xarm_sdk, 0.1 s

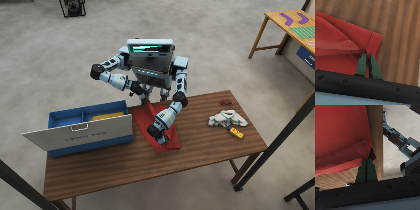R 281 27 127, -23 41 -88, -86 -51 -1, 2. L 601 296 82, -28 46 -84, 86 51 0, 8. Base. Camera 1459 440 1488, -64 -17 -75, -29 96 3
right.set_servo_cartesian([281.3, 26.8, 127.2, -179.3, 28.3, -58.9])
right.set_gripper_position(16)
left.set_servo_cartesian([601.3, 295.5, 81.6, 180.0, -32.7, 120.9])
left.set_gripper_position(63)
base.move(0.0, 0.0, 0.0)

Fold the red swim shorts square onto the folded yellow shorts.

right.set_servo_cartesian([287.1, 13.8, 116.2, -179.5, 26.7, -59.0])
right.set_gripper_position(9)
left.set_servo_cartesian([603.0, 294.5, 79.4, 179.8, -32.7, 120.9])
left.set_gripper_position(48)
